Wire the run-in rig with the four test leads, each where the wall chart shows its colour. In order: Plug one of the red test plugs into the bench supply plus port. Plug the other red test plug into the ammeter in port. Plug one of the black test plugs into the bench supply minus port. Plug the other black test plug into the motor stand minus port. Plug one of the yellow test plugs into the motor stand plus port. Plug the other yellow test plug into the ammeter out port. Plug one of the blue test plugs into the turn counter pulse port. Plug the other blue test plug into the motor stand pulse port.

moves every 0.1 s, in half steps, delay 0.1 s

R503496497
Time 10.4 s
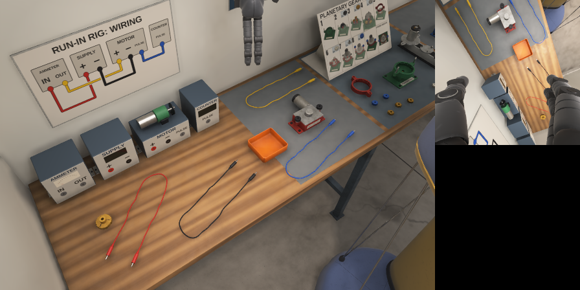C552 R526674498500600500505500400152t500408677i515590678m485590678e623541530

B502502499
B506506497
R501498496 B512511493
B517516490
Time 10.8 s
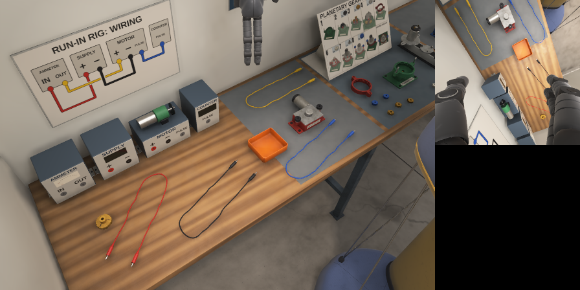C552 R526674497500600500504500400152t500408677i515590678m485590678e622541528

B523522487
B529528484
B534532481
B538536478
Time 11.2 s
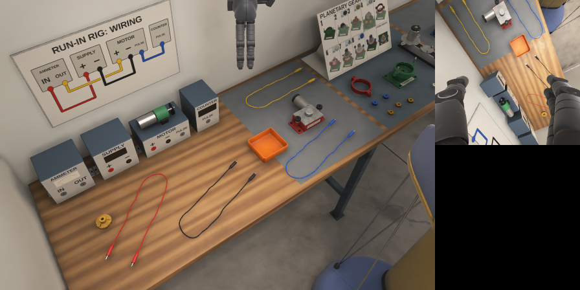C552 R520674493500600500500500400152t500408677i515590678m485590678e618541521

B542539476
B545542475
B548545474
B550546473
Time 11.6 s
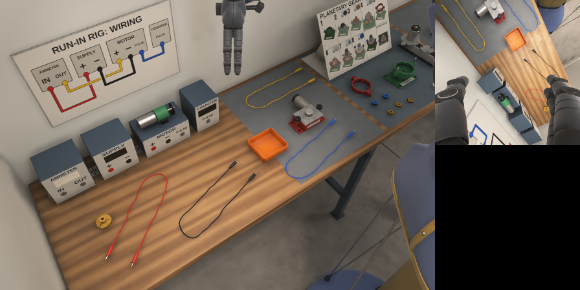C552 R512674486500600500493500400152t500408677i515590678m485590678e612541508

B552547471
B552548471
B552548472
B550547472
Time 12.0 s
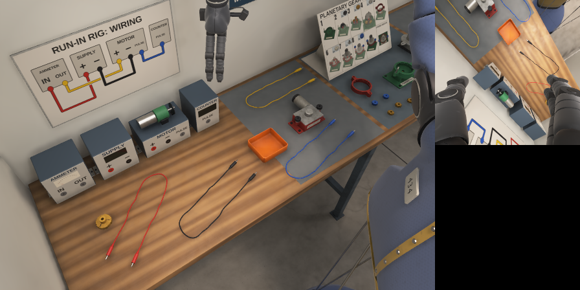C552 R500674479500600500484500401152t500408677i515590678m485590678e603541492

B549546473
B546543475
B543539476
B539536478
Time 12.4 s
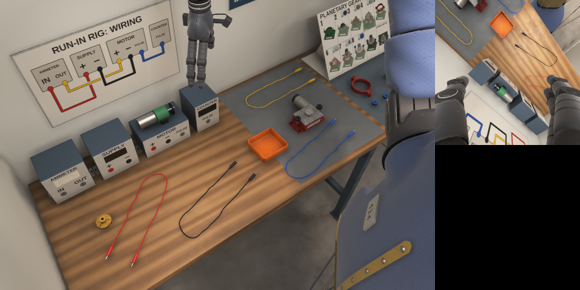C552 R489674473500600500476500403152t500408677i515590678m485590678e592541478

B535533480
B530528483
B524523487
B518518490
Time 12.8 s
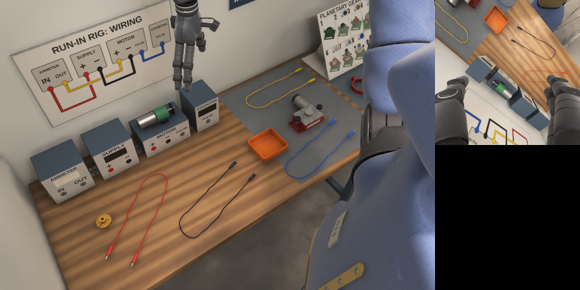C552 R481674470500600500470500404152t500408677i515590678m485590678e585541468

B513513492
B508507495
hold
hold
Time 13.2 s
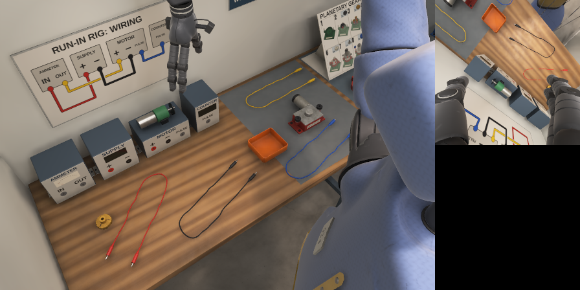C552 R479674469500600500469500405152t500408677i515590678m485590678e581541464

hold
hold
hold
hold
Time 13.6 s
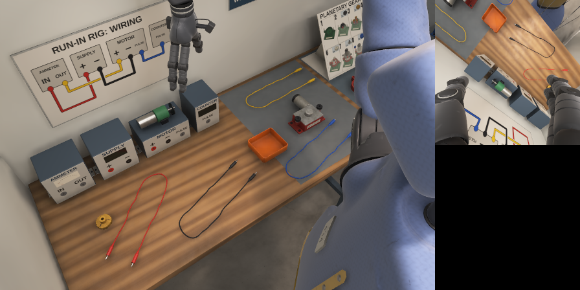C552 R479674470500600500469500405152t500408677i515590678m485590678e581541464

hold
hold
hold
hold
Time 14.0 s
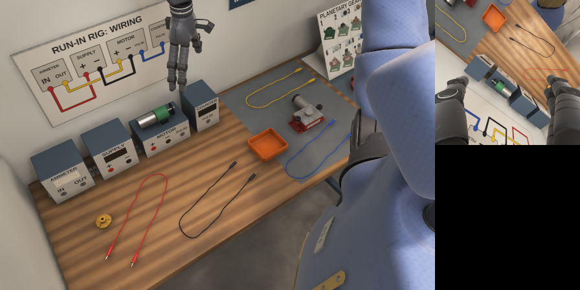C552 R479674469500600500469500405152t500408677i515590678m485590678e580541464

hold
hold
hold
hold
R500498494t500507500i500493500m500493500
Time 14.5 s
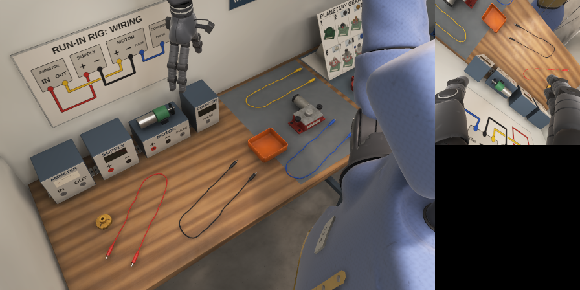C552 R479674469500600500469500405152t500408677i515590678m485590678e580541464

R499500493t500512500i500488500m500488500
Rt500511500i500489500m500489500
R501498496t500509499i500490499m500490499
Rt500507499i500489499m500489499
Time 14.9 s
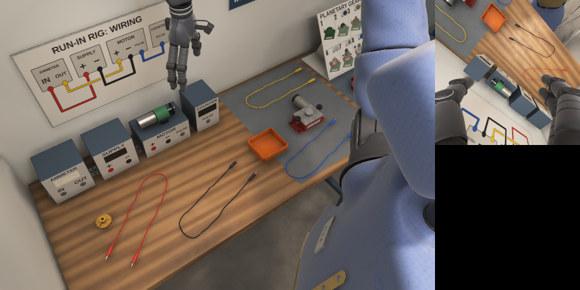C552 R478675469500600500469500405135t500420677i515578679m485578679e580541464

Rt500506500i500489500m500489500
Rt500506500i500488500m500488500
R501498496t500507500i500488500m500488500
R501496493t500508500i500488500m500488500
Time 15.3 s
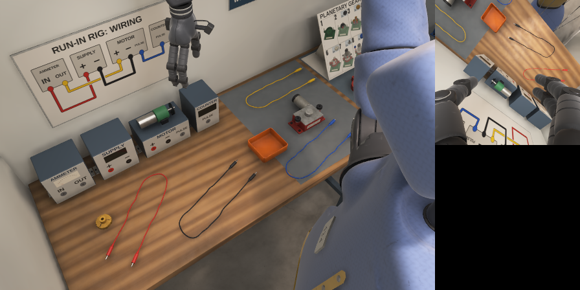C552 R478675469500600500469500405112t500429677i515563678m485563678e580541464

R503494492t500508500i500488500m500488500
Rt500509500i500488498m500488498
Rt500509500i500488493m500488493
Rt500510500i500488488m500488488
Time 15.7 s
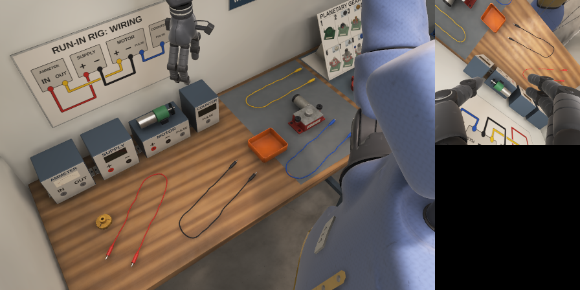C552 R479675468500600500469500405086t500439677i515548677m485548677e580541464

Rt500510500i500487485m500487485
Rt500510498i500489489m500489489
Rt500512490i500490494m500490494
Rt500512485i500491498m500491498
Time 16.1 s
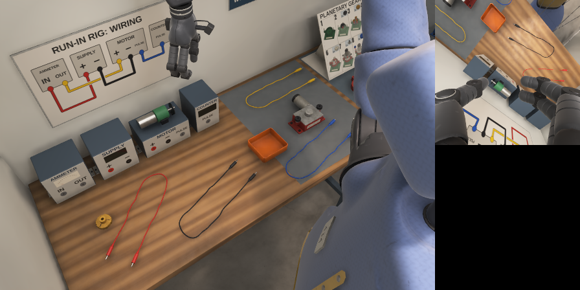C552 R479675468500600500469500405057t500452675i515532661m485532661e580541464

R503498497t500512485i500494500m500494500
R504498499t500510491i500495500m500495500
R506498503499500501500t500508496i500496500m500496500
R507498504t500506499
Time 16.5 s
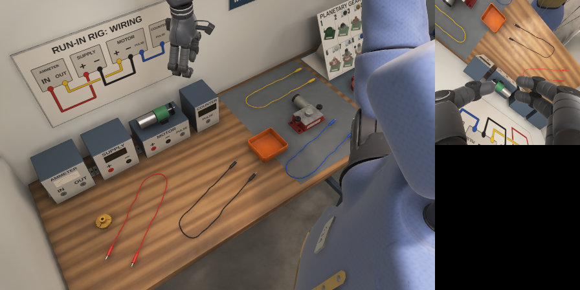C552 R479675469500600500469500405034t500468659i515524660m485524660e580541464

R510498504499502501500t500505500i500498500m500498500
R511498506500502503500t500507500
R511500509499500504500t500504499i500498499m500498499
R513502510497500503500t500502500i500499500m500499500
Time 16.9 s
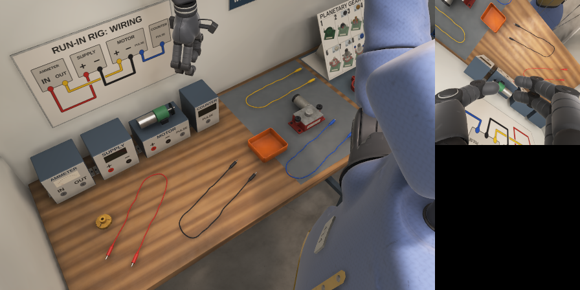C552 R481675471498600499468498405024t500475658i515521660m485521660e584543466

R515502510497502503500t500502499i500497499m500497499
R515502510497502503500t500506498i500495498m500495498
R517504511496502504500t500501501i500501501m500501501
R518508513496502504500
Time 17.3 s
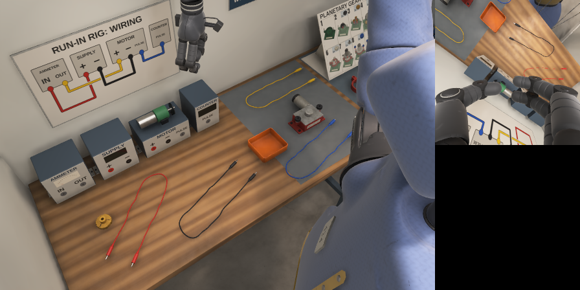C552 R484676474496600496467495406016t500479657i515518659m485518659e589546468

R520508511497500506500i500503501m500503501
R520510511496500504500
R520512511496500504500
R520514511496502504500
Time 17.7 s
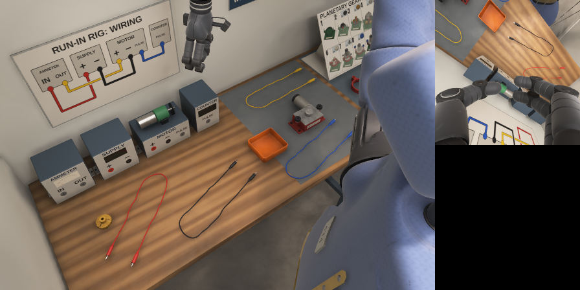C552 R488679477492599493467490406021t500477659i515521660m485521660e597552471

R520516511494502506500
R520518509493500507500e539548523
R518522507493498507500e541554524
R518524504494498506500e538554524
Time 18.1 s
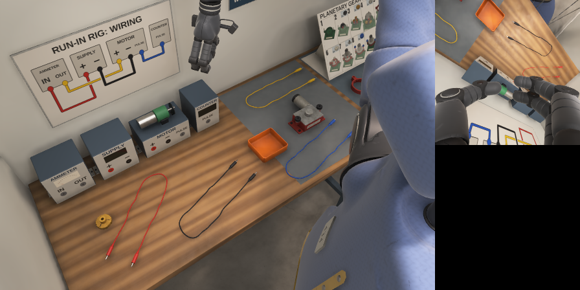C552 R492684480487598487467484407021t500477659i515521660m485521660e606560475

R517526503494500506500
R514528500493500507500
R511532497491498508500e535562521
R511534494491496508500e534568523
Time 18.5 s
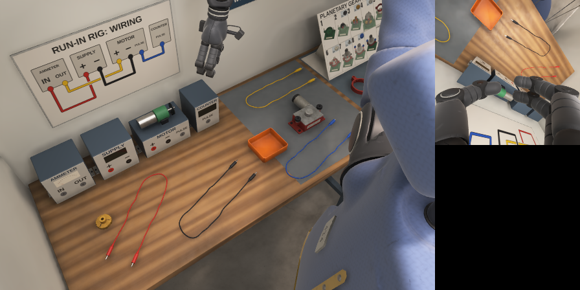C552 R495691481482597482468477408021t500477659i515521660m485521660e614570479

R509536492491496508500e527568521
R504538490493496507500e524570521
R500540486491496508500e520572520
R497542483491496508500e518574519
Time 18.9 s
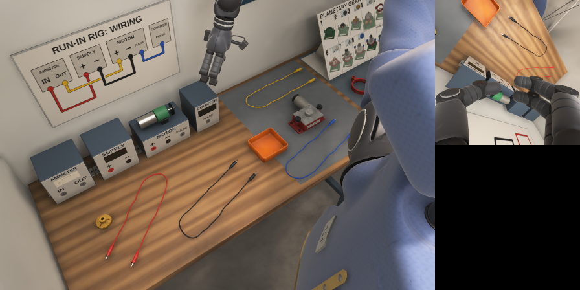C552 R496699480477594475473469409021t500477659i515521660m485521660e620585484

R497542480491496508500e514576517
R493544479493496507500e508574517
R490546479493494507500e503576517
R487550476491494506500e500578517
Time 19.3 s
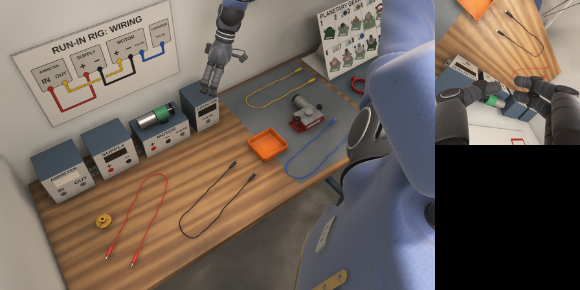C552 R494710476473591468478462410021t500477659i515521660m485521660e624600488

R485548473493494507500e497578514
R482550470493494507500e493578513
R478548466493494507500e489574511
R475548460494492506500
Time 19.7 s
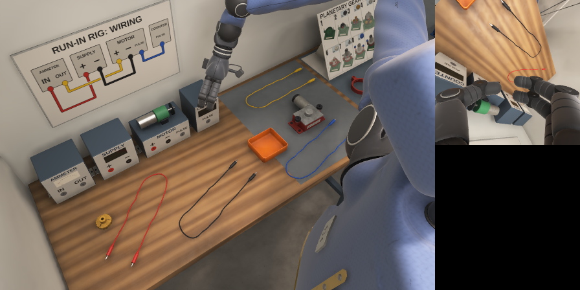C552 R490721470470587461485455412021t500477659i515521660m485521660e623618491

R469546457494490506500
R465546453494490506500
R464546449494490506500e466572508
R462544445494488506500e458564508
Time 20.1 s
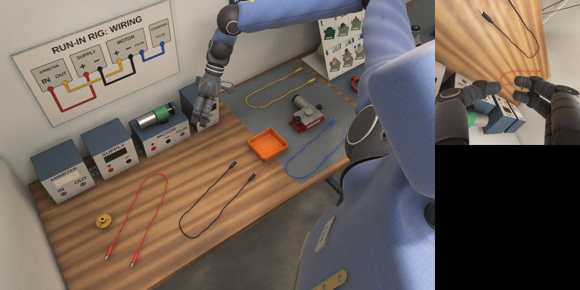C552 R483733461470584454493450413021t500477659i515521660m485521660e617634493

R458540440496486507500e455562505
R452540432496484507500e443566505
R451538430497484506500e439560504
R452530435497484506500e442552501
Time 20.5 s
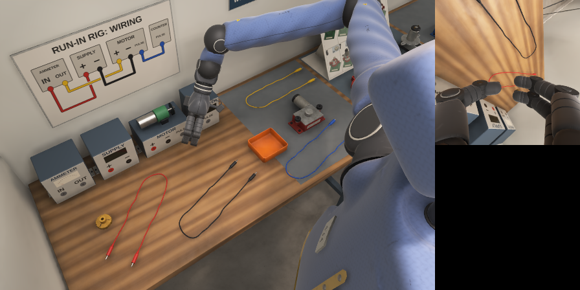C552 R473742448471580448505447415021t500477659i515521660m485521660e607648494

R454528430497484506500e438550500
R454526428499484507500e434544498
R452522426500482506500e429540497
R451518425501482507500e422538495
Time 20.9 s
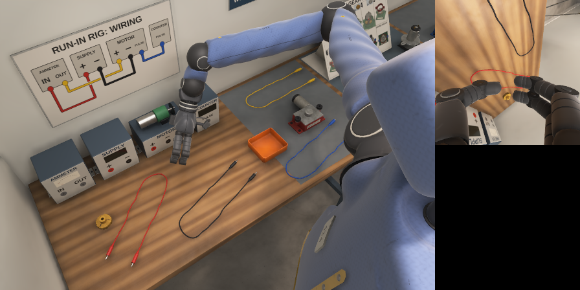C552 R463749433475578443518446418021t500477659i515521660m485521660e593659494

R452516426501480507500e424530494
R454514425503480506500e419524492
R455512426503480506500e418518491
R457510428504480507500e419512489
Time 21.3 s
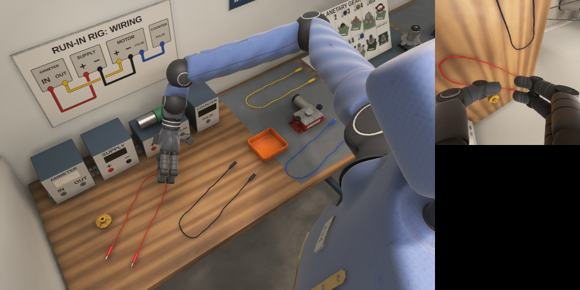C552 R452753417481578440533448421021t500477659i515521660m485521660e575666493

R458506429506480506500e417510487
R462504430506478506500e415504485
R464504432507478507500e417500484
R464502435508478506500e418494482
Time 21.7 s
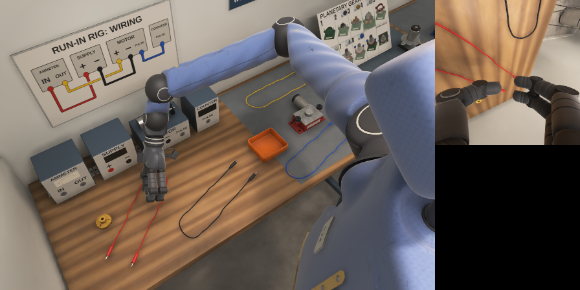C552 R443755402487579440548452426021t500477659i515521660m485521660e557668490

R467500438508480506500e418490480
R468498442510480507500e424486480
R471498445510478507500e422482478
R472496449511480506500e424478477
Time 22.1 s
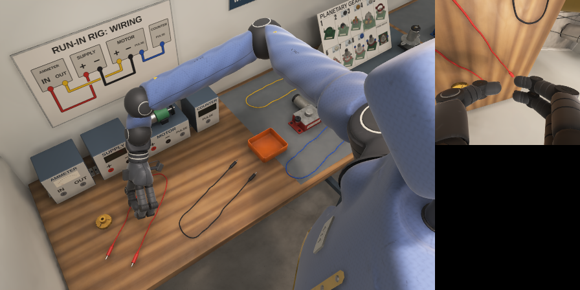C552 R435756389493583444562460432021t500477659i515521660m485521660e539666486

R473496453511480506500e428476475
R475496455511480506500e429472474
R476496459513480504500e431470473
R478494463514480506500e434464473
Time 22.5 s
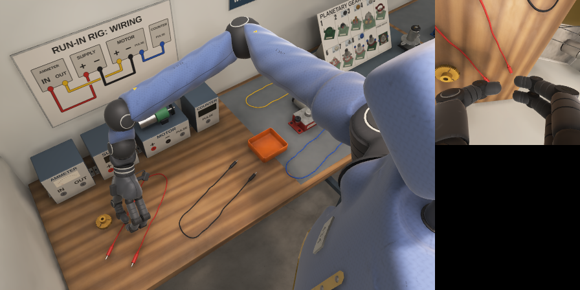C552 R429756379498587450573467440021t500477659i515521660m485521660e522661481

R479494467514482506500e438468471
R480492472513482504500e445466473
R482492476513482504500e442462470
R482492479514484506500e445460470
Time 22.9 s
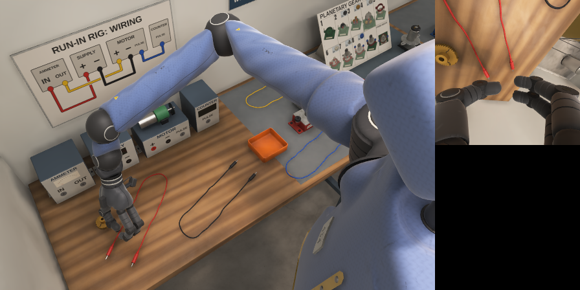C552 R424756373501591458582476449021t500477659i515521660m485521660e508653474

R482492481514484506500e452460471
R483492483513486504500e454462470
R483490486513486504500e456464470
R485492490513486504500e461464471
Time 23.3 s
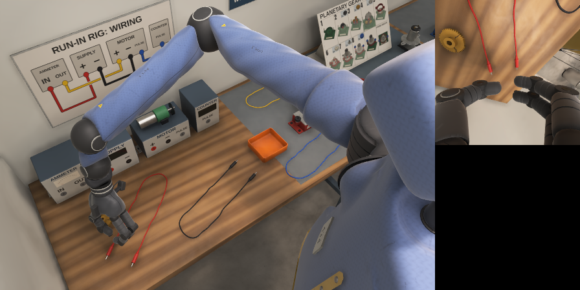C552 R420755370502595468589483457021t500477659i515521660m485521660e497644468

R484490493513486504500e463462471
R486490494513488504500e468464473
R487490496513488504500e466466474
R487490496511488503500e469468474
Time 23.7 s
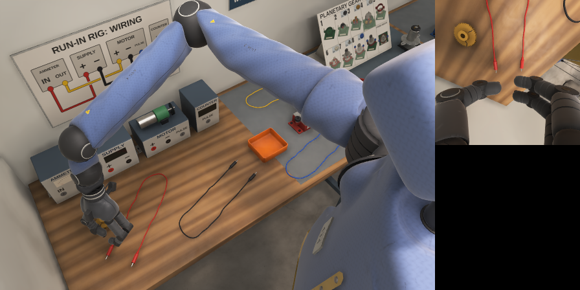C552 R416753369501597476593490464021t500477659i515521660m485521660e489635462

R487488498511490503500e473468476
R489490500511492503500e476472476
R489490500511492503500e478474477
R489490500510492501500e480478480
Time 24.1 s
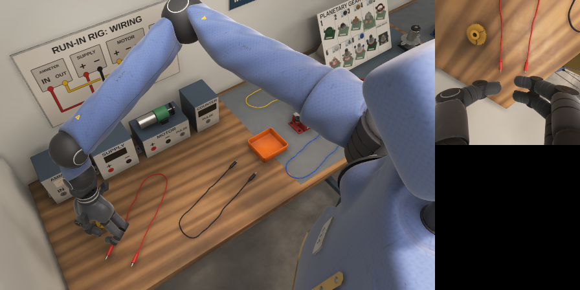C552 R413751370501599484596495471021t500477659i515521660m485521660e483628456

R492490500508494503500e483478480
R493490501508494503500
R493490501507494501500
R493492501507496501500
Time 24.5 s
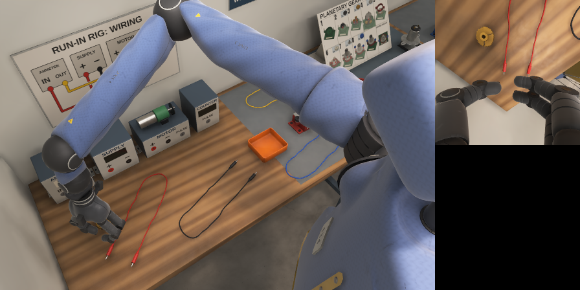C552 R411750370500600490597498476021t500477659i515521660m485521660e479622452

R494492500506496503500e490486487
R496494499504496501500e492484489
R497494500
R499496499503498500500
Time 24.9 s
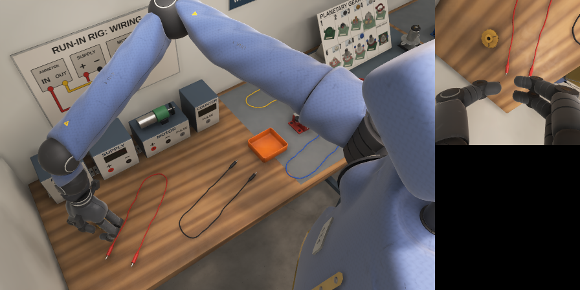C552 R409749371499600494598499479021t500477659i515521660m485521660e477619449

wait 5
R501496499
hold
hold
R503520497
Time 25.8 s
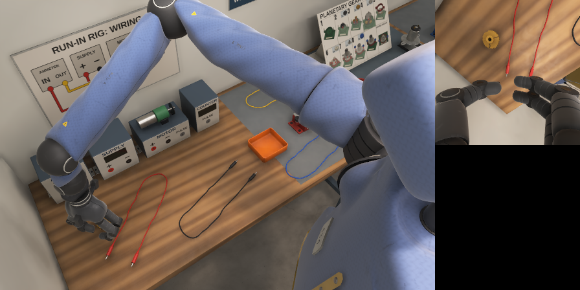C552 R409749372499600495598500479021t500477659i515521660m485521660e477618449

R501548499
R501572499
R500582497
R503572497e490546493
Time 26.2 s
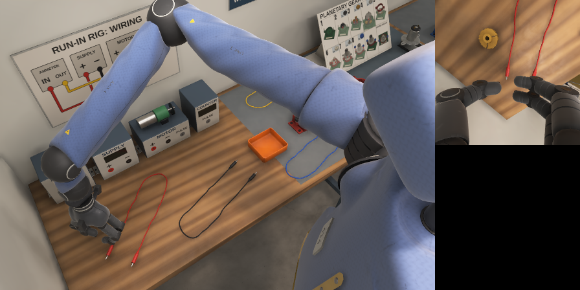C552 R409758372500600495598499479021t500477659i515521660m485521660e475625448

R503550497e493530493
R500522497
R503506497
R503496497
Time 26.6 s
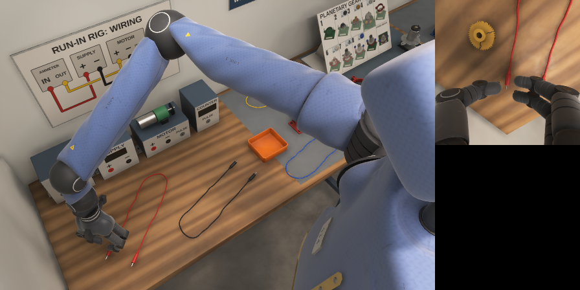C552 R409771372500600495598499479021t500477659i515521660m485521660e473632446

hold
hold
hold
hold
R503512500
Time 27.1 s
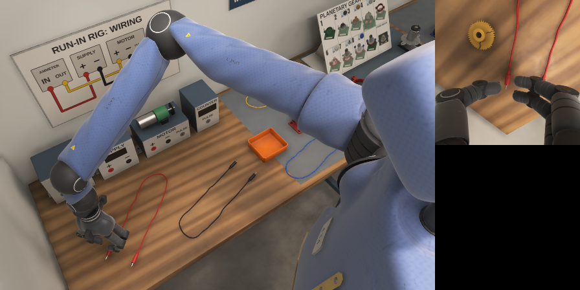C552 R409771372499600495598500479021t500477659i515521660m485521660e474632446

R504528501500500503500
R506538503
R503540503500498500500
R503536500500498500500
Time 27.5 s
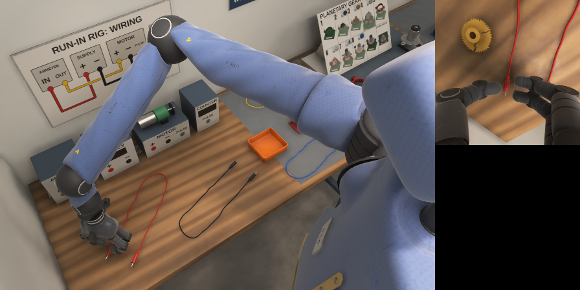C552 R410777373498600495598500480021t500477659i515521660m485521660e474636447

R501528499
R501512499
hold
hold
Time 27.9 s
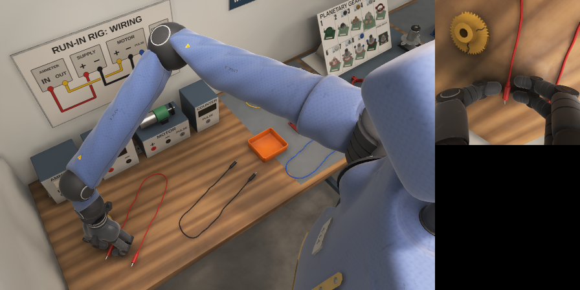C552 R410783373499600495598500480021t500477659i515521660m485521660e473640446

Rt500506499i500496500m500496500
R500498497i500495500m500495500
Rt500506500
Ri500495500m500495500
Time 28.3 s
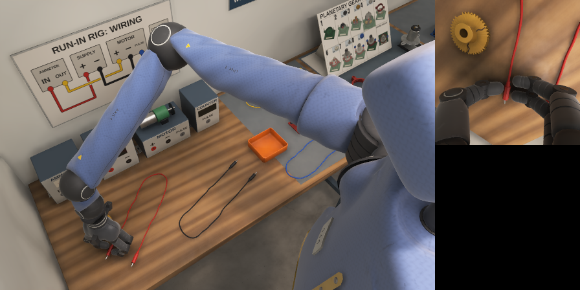C552 R410783373498600495598500480012t500482658i515517660m485517660e474640446

Rt500503500i500495500m500495500
Rt500503500i500495500m500495500
Rt500499500i500495500m500499500
Rt500502498i500497499m500497499
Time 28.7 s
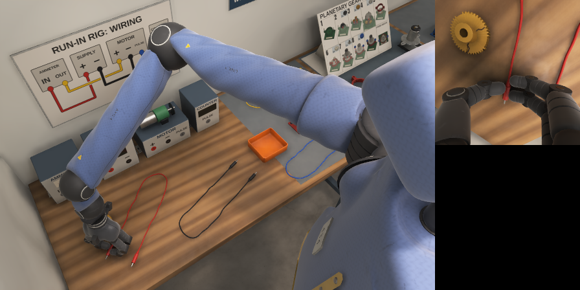C552 R410783373498600495598500480005t500485659i515513660m485513660e473640446

Rt500503498
hold
hold
Rm500497499
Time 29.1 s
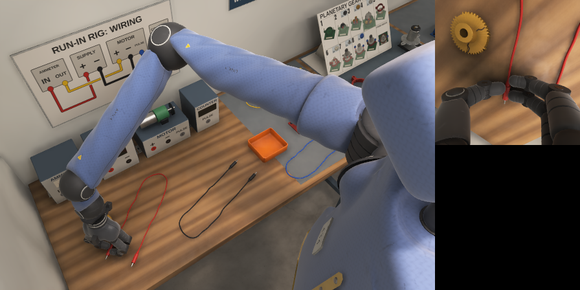C552 R410783373498600495598500480005t500485658i515512660m485512660e473640446

hold
hold
R503474497
R501448499501502499500
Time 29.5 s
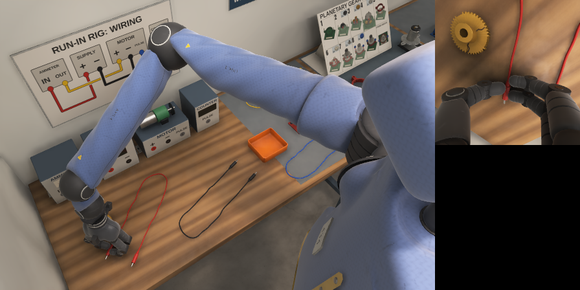C552 R410782373499600495598500480004t500485658i515512660m485512660e473640446

R503418503501508499500
R503402509500518500500
R505414525500538500500
R507440538499558499500
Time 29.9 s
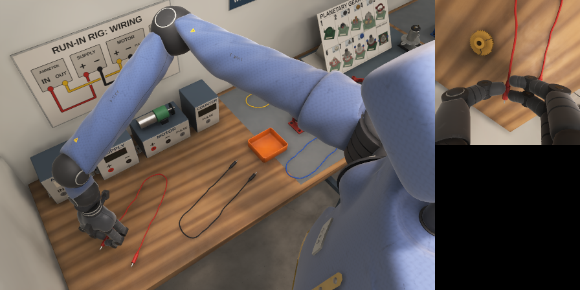C552 R410764375497600495595501470004t500485658i515512660m485512660e477631450

R507468544499568499500
R507492547501570499500
R505502545501572499500
R507504544500570500500e525506526
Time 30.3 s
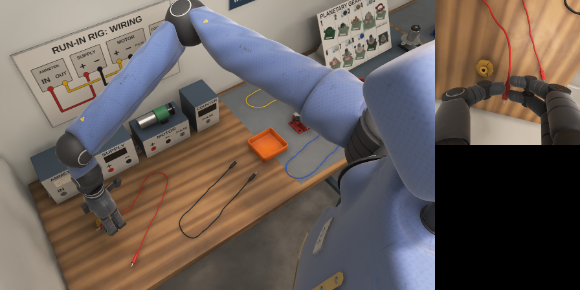C552 R411759385496600496568500427004t500485658i515512660m485512660e484631458

R508502542500570500500
R508498542500570500500
R508502545500568500500
R507500547501568501500e527516521
